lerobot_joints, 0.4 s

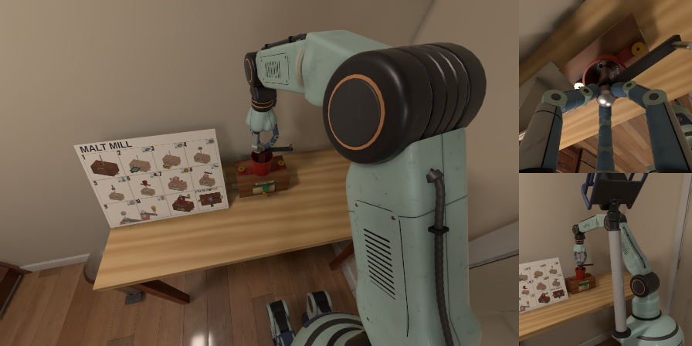R joints -10 23 78 -2 69 165, 528 96 1009, 0 0 -100, -90 -43 0, 19, tips 0 -17 146, 16 8 145, -15 8 145. Torso joints 215. Base. Camera 51 196 1458, 62 -12 -77, -19 -98 0
{"j1.pos": -10.4, "j2.pos": 23.2, "j3.pos": 78.3, "j4.pos": -1.7, "j5.pos": 68.6, "j6.pos": 165.3, "grip.pos": 13, "thumb_x.pos": 0.0, "thumb_y.pos": -17.3, "thumb_z.pos": 146.1, "index_x.pos": 16.2, "index_y.pos": 7.6, "index_z.pos": 145.4, "middle_x.pos": -15.5, "middle_y.pos": 8.4, "middle_z.pos": 145.1, "t1.pos": 214.8, "forward.pos": 0.0, "left.pos": 0.0, "turn_left.pos": 0.0}

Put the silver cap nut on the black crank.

{"j1.pos": -10.4, "j2.pos": 23.2, "j3.pos": 78.3, "j4.pos": -1.8, "j5.pos": 68.4, "j6.pos": 165.5, "grip.pos": 23, "thumb_x.pos": 0.0, "thumb_y.pos": -25.9, "thumb_z.pos": 146.4, "index_x.pos": 23.2, "index_y.pos": 11.7, "index_z.pos": 146.0, "middle_x.pos": -22.9, "middle_y.pos": 12.9, "middle_z.pos": 145.6, "t1.pos": 214.8, "forward.pos": 0.0, "left.pos": 0.1, "turn_left.pos": 0.0}
